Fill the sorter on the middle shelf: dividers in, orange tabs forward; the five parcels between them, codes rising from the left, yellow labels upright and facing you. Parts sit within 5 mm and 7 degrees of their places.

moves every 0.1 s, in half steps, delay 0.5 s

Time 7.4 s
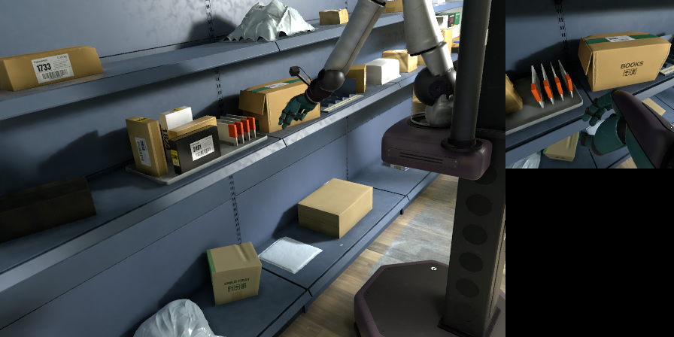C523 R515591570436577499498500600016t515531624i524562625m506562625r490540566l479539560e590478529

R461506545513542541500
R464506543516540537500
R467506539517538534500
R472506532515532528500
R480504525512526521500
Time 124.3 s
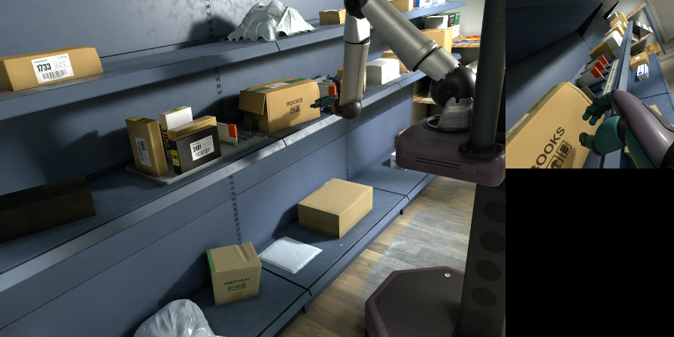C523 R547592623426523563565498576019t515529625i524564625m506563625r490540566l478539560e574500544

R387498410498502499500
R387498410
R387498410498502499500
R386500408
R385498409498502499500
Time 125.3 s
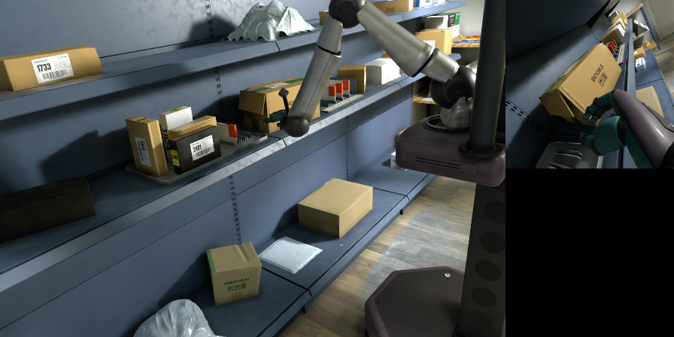C523 R500592587428525565567499574019t515529625i524564625m506563625r490540566l478539560e560506525

hold
hold
hold
hold
hold
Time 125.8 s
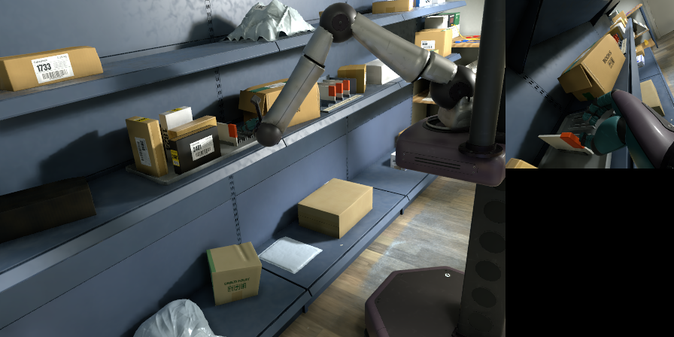C523 R481592573429527565568499574019t515529625i524564625m506563625r490540566l478539560e554513520

hold
R504498501
R506498502
hold
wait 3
R492502510
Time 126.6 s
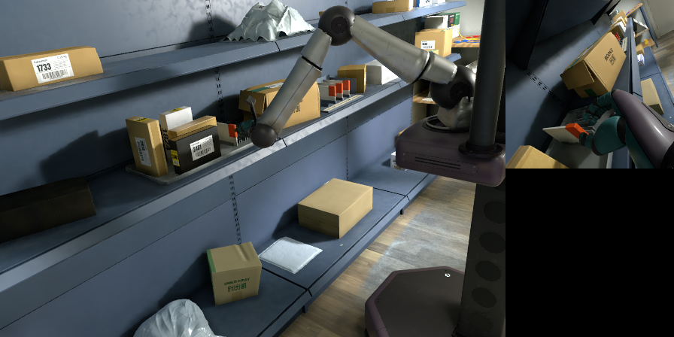C523 R480592572429527565567499574019t515529625i524564625m506563625r490540566l478539560e554513519

R481506520499502502500
R474508526
R474506526
R479506522
R482506519
R489502513
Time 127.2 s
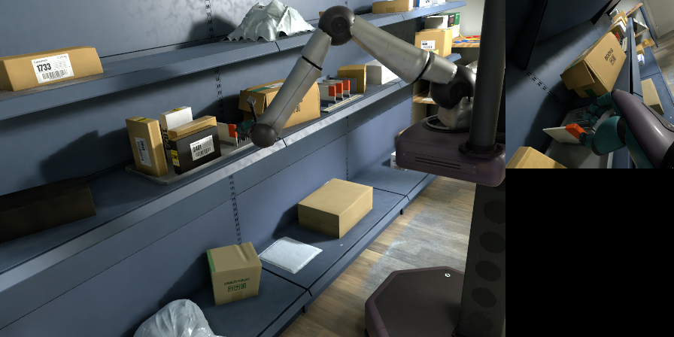C523 R479593573429527565568499574019t515529625i524564625m506563625r490540566l478539560e553515520

hold
hold
R502498501
hold
hold
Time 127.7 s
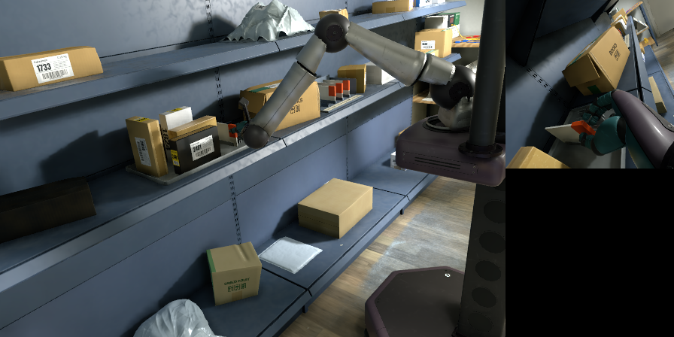C523 R474594577430527566568500573019t515529625i524564625m506563625r490540566l478539560e551519522

Rt500506500i500495500m500496500
hold
Rt500506500i500495500m500496500
Rt500506500i500495500m500495500
Rt500505500i500495500
Rt500502499i500499500m501500500
Rt501510496i499496498m500497498r500500499l500500499
Rt502518493i498493497m499494496r500500497l501500497
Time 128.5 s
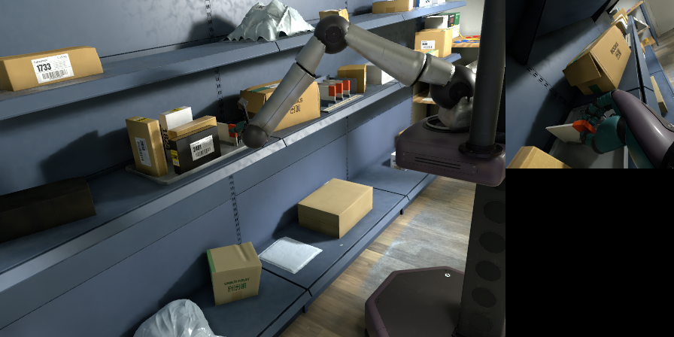C523 R474594578429527566568500573011t515534625i524560625m506560625r490540566l478539560e551519522

Rt503523491i498490496m499490495
Rt503521492r500500497
Ri498489496r500500497l501501497
hold
Rr500500497
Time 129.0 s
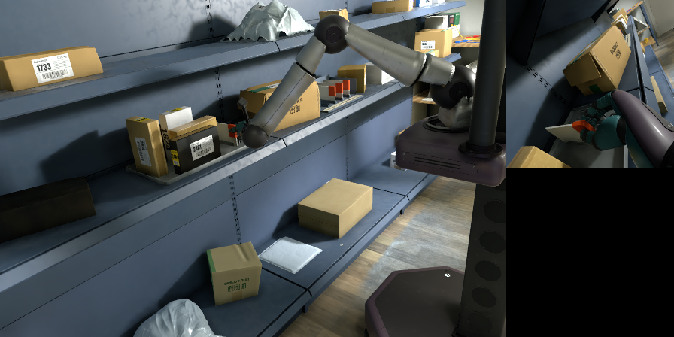C523 R474594578429527566568500573007t515536624i524558626m507559625r490540565l478539559e551519522

Rr500500497l500500498
hold
Rr499501497l500500498
hold
hold
R503482499503500503500r500501499l500501499
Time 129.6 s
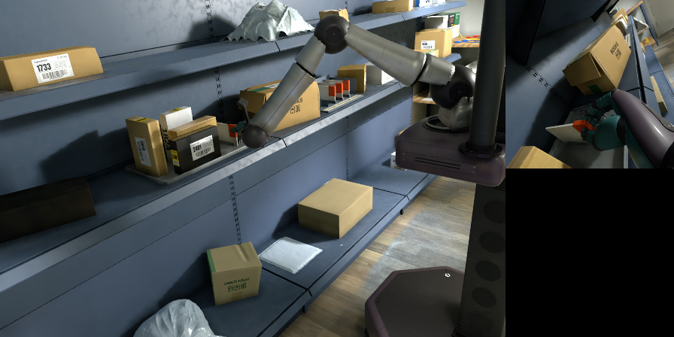C523 R474594578429527566568500573006t515537624i524558625m506558625r491540560l479540554e551519522

R504468500505500504500
R513462499504500506500
R529468498r500502499l500501499
R555474496503498503500
R582480494e532448489
R609484491
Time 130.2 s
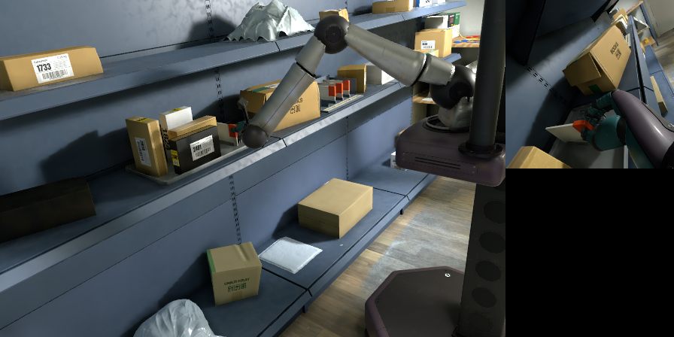C523 R474593578429526566568500573006t515537624i524558625m506558625r490541557l479541552e551518522

R628488491
R641492491
R647496492501500503500
R649498492
R650500497
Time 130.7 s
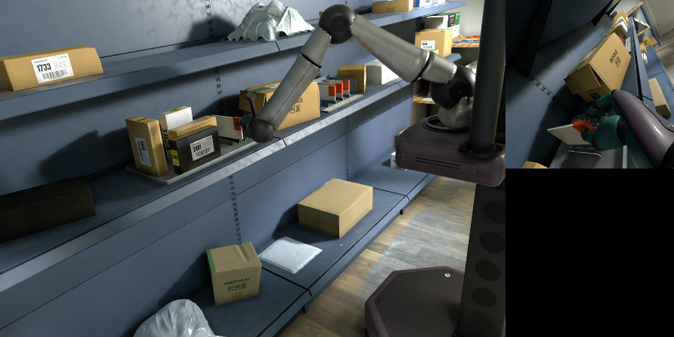C523 R483588577428523566567499574006t515537624i524558625m506558625r490543556l478542551e557509520

R648498507
R645498519500502500500
R639496536500504500500
R635494551500506500500
R626494567500508500500
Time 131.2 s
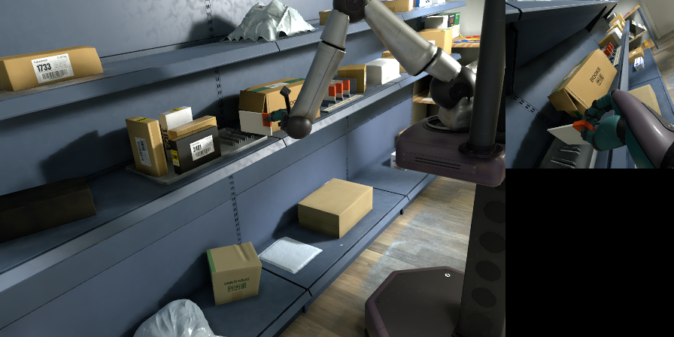C523 R511587575427522565567500574006t515537624i524558625m506558625r490543556l478542551e566498520

R622494578500510500500
R619494586498512499500
R618494588498512499500
R621494587498512499500
R623494585500512500500
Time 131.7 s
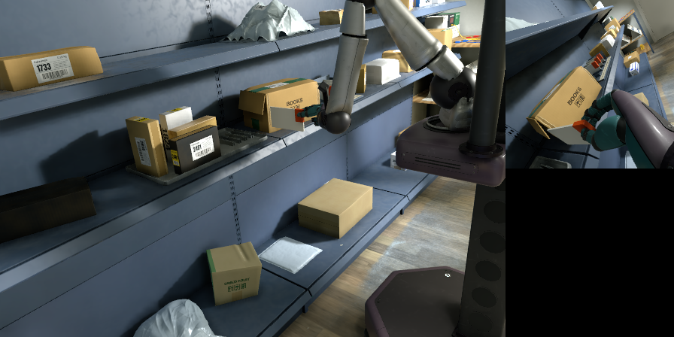C523 R538586581428522566568500573006t515537624i524558625m506558625r490543556l478542551e573492523

R625494582500512500500
R623494581500510500500
R612494581500510500500e529502552
R597494581498508499500e528504548
R576496584498508499500
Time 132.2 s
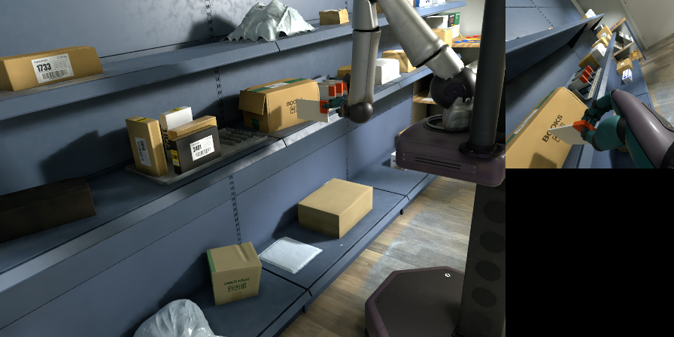C523 R562585598434523571573500568006t515537624i524558625m506558625r490543556l478542551e579490533

R560496588
R544494601498504499500
R529494612
R513494619499500497500
R497494621497498497500
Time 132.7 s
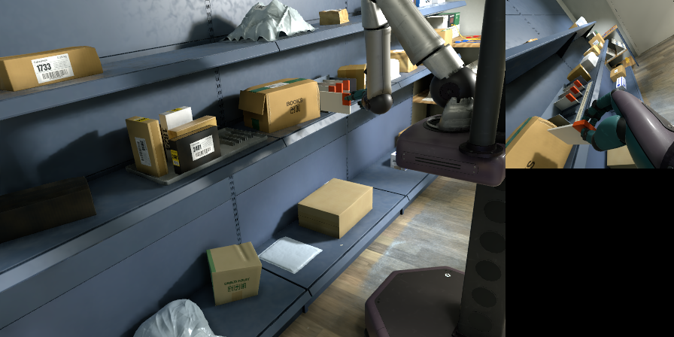C523 R584584615438523575577500563006t515537624i524558625m506558625r490543556l478542551e585490543

R481494624497494497500
R465494626497490497500
R453496630497488497500e496534542
R444496631496486499500e495540545
R439498626496484499500e496542548
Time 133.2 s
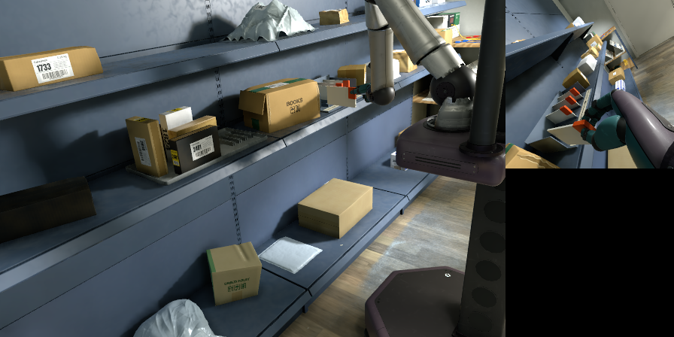C523 R591584636440524576578500562006t515537624i524558625m506558625r490543556l478542551e589493552

R438498618497484497500e500544549
R447500595497486497500e503540542
R459500572497490497500e502532533
R475498542498494499500e501520520
R486496520500496500500e500510511
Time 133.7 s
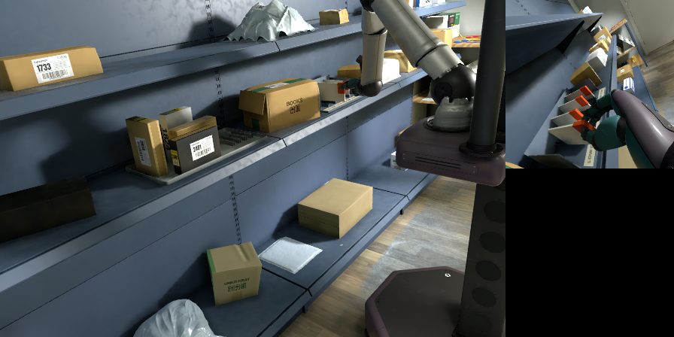C523 R583584662435527571574500568006t515537624i524558625m506558625r490543556l478542551e590499561

Re499506504
hold
hold
hold
R501498498
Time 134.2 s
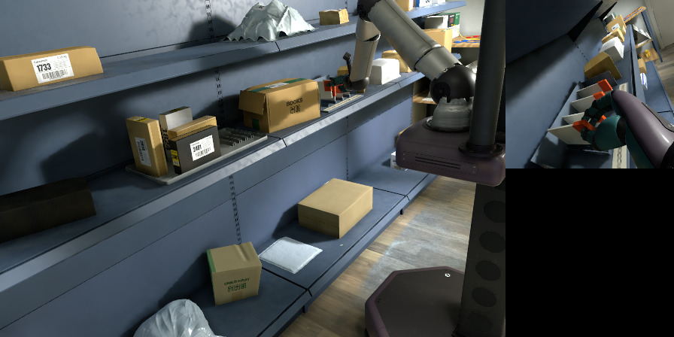C523 R574584679430530565568500573006t515537624i524558625m506558625r490543556l478542551e590505567

hold
R499500497
hold
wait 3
R498506495499502502500
R494514493499504504500
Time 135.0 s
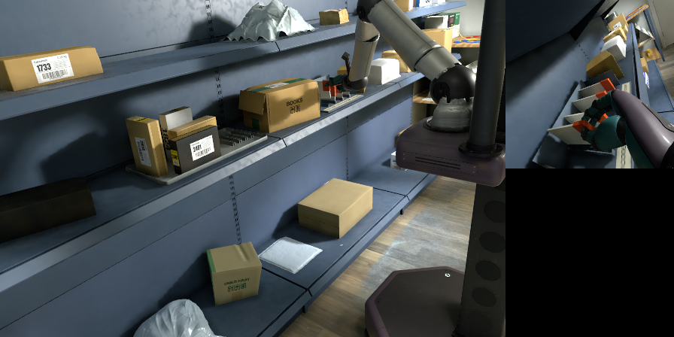C523 R574584679430530565568500574006t515537624i524558625m506558625r490543556l478542551e590505567

R493522495
R494524498
R498518499
hold
hold
R501500498
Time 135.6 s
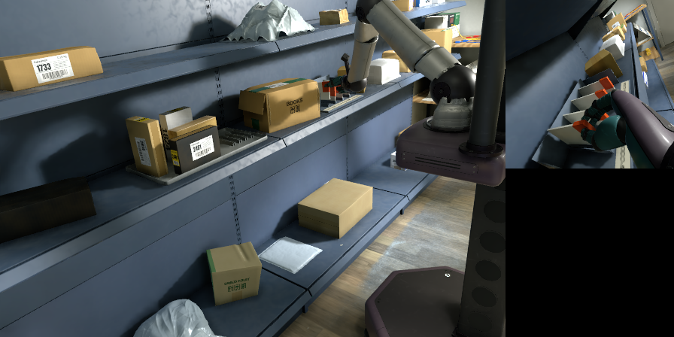C523 R573586678430529565569501573006t515537624i524558625m506558625r490543556l478542551e589507567

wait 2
R498506499503500503500
R497512501507498505500
R497518501508498507500
R500518500510498508500
R500518500508500507500
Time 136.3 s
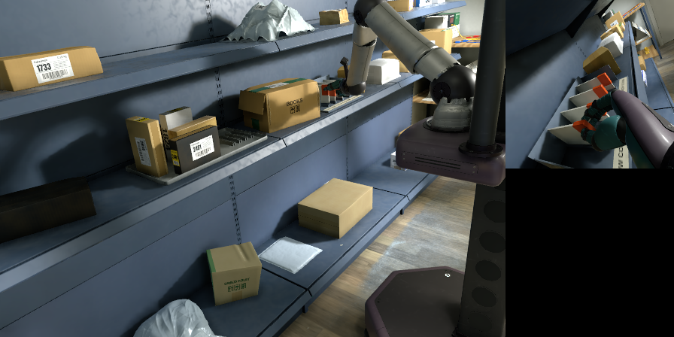C523 R572589678430529566569502573006t515537624i524558625m506558625r490543556l478542551e588508568

R503518499507500505500
hold
hold
R501500498
hold
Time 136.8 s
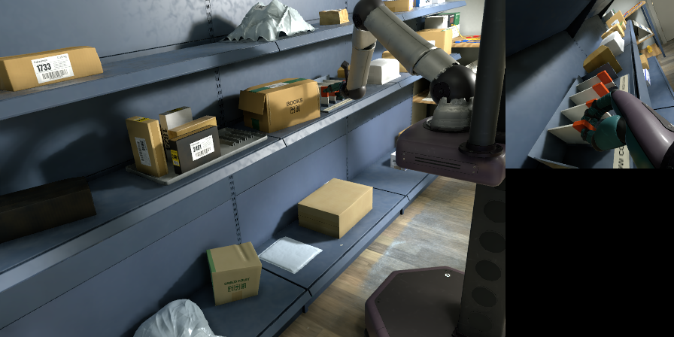C523 R572591679429524566568501573006t515537624i524558625m506558625r490543556l478542551e588512571

hold
Rt502510497i499494498m500495498
Rt500501500i500499500m500499500
Rt500498500i500502500m500502500
Rt500496500i500504500m500504500
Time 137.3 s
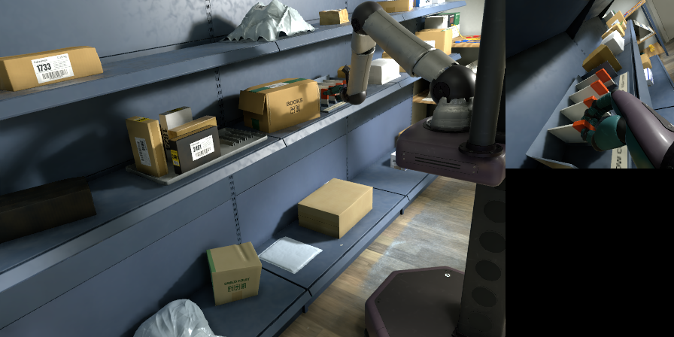C523 R572593679428521567568500573006t515537624i524558625m506558625r490543556l478542551e587514572

Rt500494500i500506500m500506500r500499502l500499501
Rt500495500m500506500r500496504l501498505
Rm500502500r500499505l500499504
Rr500499503l501498504
Rr500501505l500499504
Ri500499500l501499504
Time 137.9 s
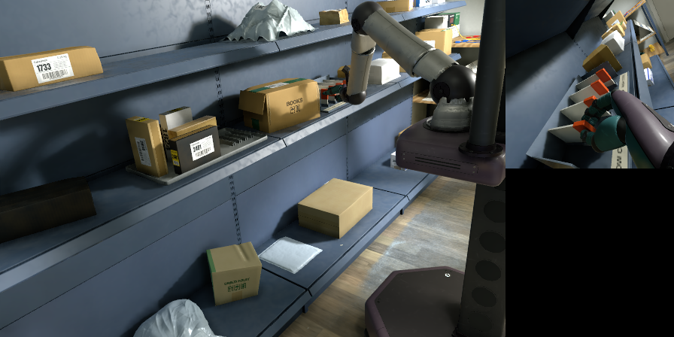C523 R572593679428521567568500573014t515533625i524561626m507562625r490543556l478542551e587514572

hold
Rr500500502
Rl500500501
hold
Rr500499501
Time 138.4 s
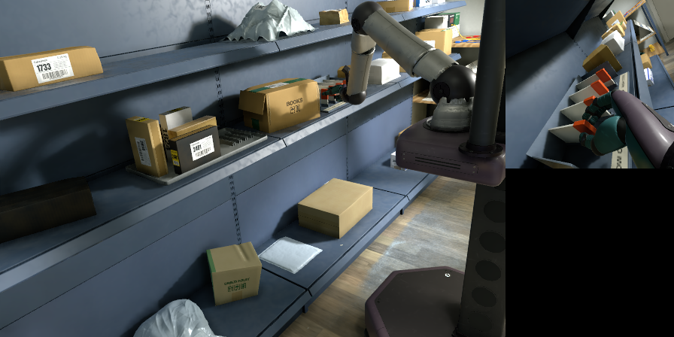C523 R572593679428521567568500573019t514530625i524564626m507564625r490541563l479539558e587514572

hold
R503498497t501495500i500506500m500505501
R515494484t501484500i500516500m500516501
R527490470
R529488453498498499500
R520486439495494496500
R505484416491490490500e504446458
R493482394488486487500e501434442
R482480377486482481500e503426428
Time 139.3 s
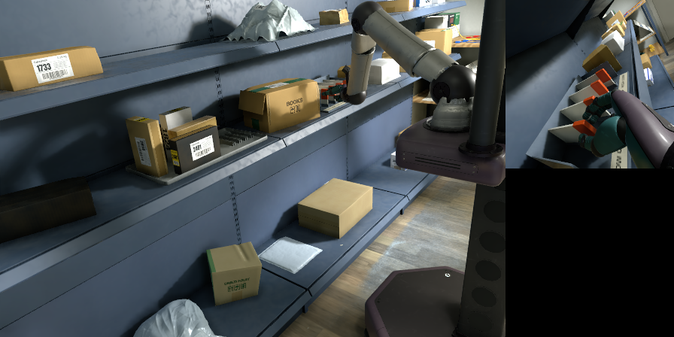C523 R573593678428521567568500573037t515521625i524573626m507573626r490540566l479539559e588513572

R473478367486480481500e507424417
R461476364485480479500
R452476365485480479500
R443476368485482477500
R436476369487482478500
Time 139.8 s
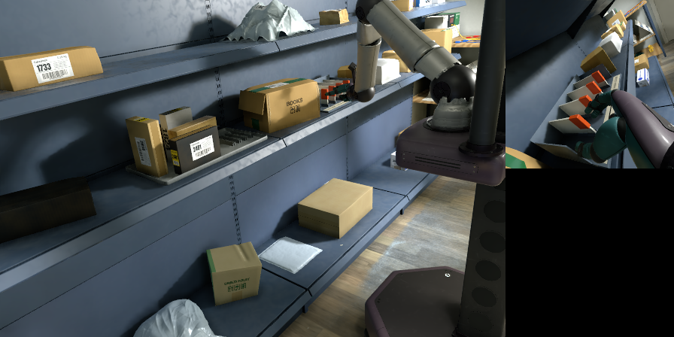C523 R575590663426528562564501577051t515514625i524579626m507580626r490540566l479539559e589502563

R429478371487482478500
R426478372487482478500
R425478374485482477500
R426476376486482475500e523462387
R427472381487482473500e527468388
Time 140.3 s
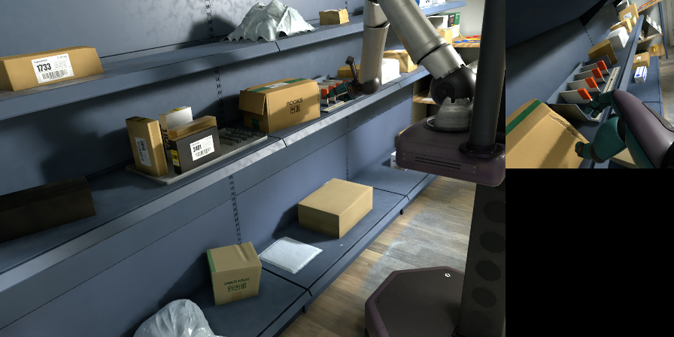C523 R566586636425545548554500584051t515513625i524579626m507580626r490540566l479539559e591487543

R427470385487482473500e534474397
R435472399489484474500e535480411
R442474413488484476500
R450474424490486477500
R450474431490486477500e528492455
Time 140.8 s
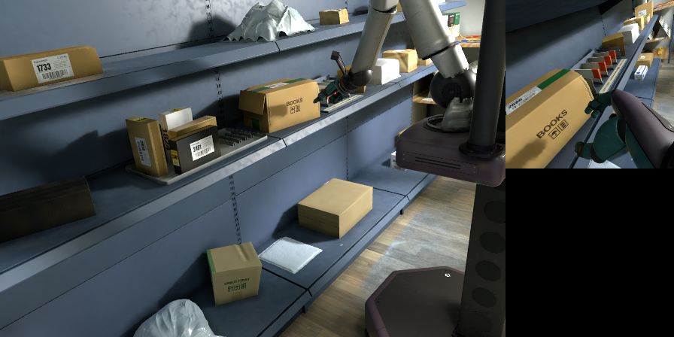C523 R551582610429561535544500590051t515513625i524579626m507580626r490540566l479539559e595479521

R450472431491484475500e539488488
R451474433490484470500e546486514
R452474431490484466500
R446474425488482459500
R438472417488478450500
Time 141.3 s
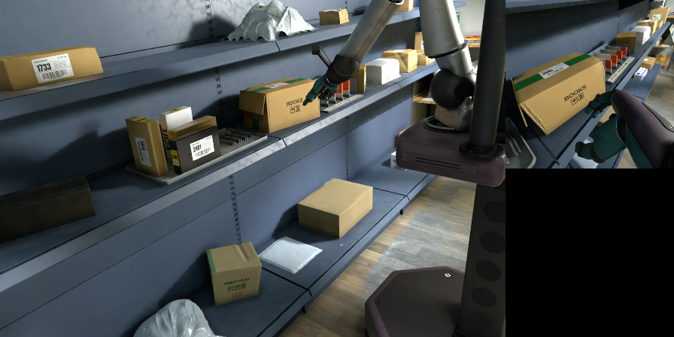C523 R539578591438575523535500594051t515513625i524579626m507580626r490540566l479539559e601476505

R433474413487474445500
R431480414489472442500
R431490419491470442500
R431498423493468441500
R432506428497466443500
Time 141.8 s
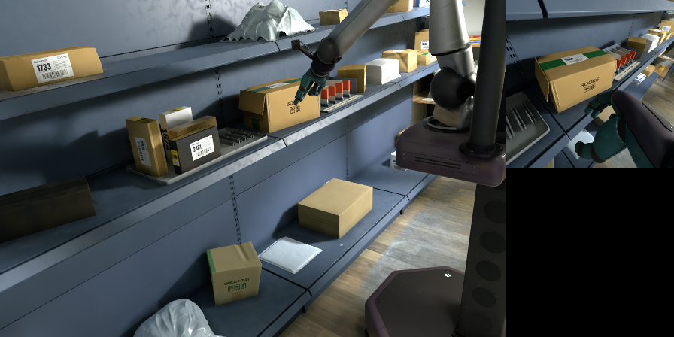C523 R529572577454588513525499597051t515513625i524579626m507580626r490540566l479539559e607474507

R433510430499466444500e407540489
R434512433502464447500
R434514433505462448500
R435514436508458452500
R435514436510456452500
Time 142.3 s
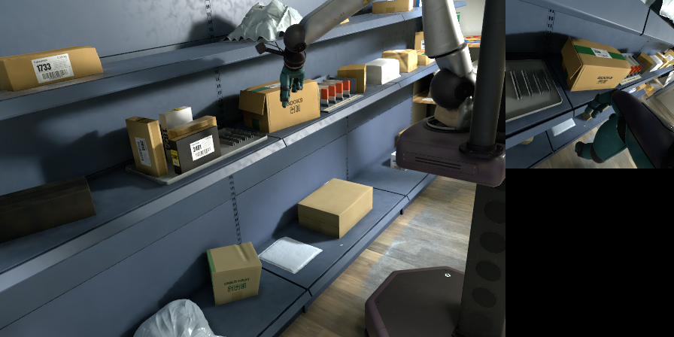C523 R516570561491600501505499600051t515513625i524579626m507580626r490540566l479539559e594478508

R437514436513456456500
R435516436515458457500e424566463
R436518434520458456500
R438518434523458458500
R439518433524456460500
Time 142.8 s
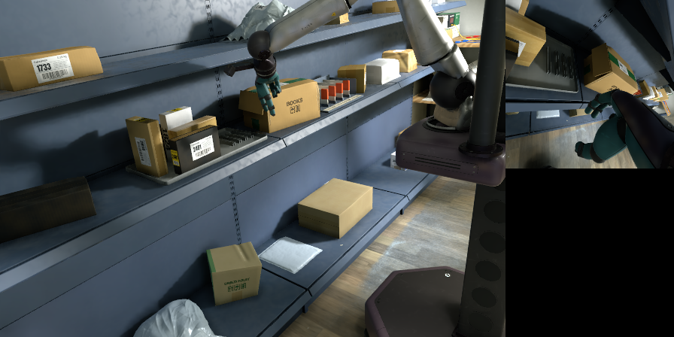C523 R503573547527596507478499598051t515513625i524579626m507580626r490540566l479539559e577488505

R440518433526456461500
R443518437527458465500
R448518441528462468500
R459514451523470475500
R471508465518476481500e479550461
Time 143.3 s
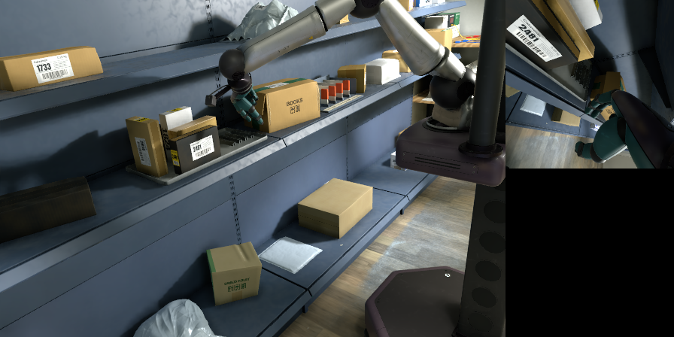C523 R490576535550581529450500587051t515513625i524579626m507580626r490540566l479539559e562502497

R485504479
R494500489506492496500
hold
R502498501
hold
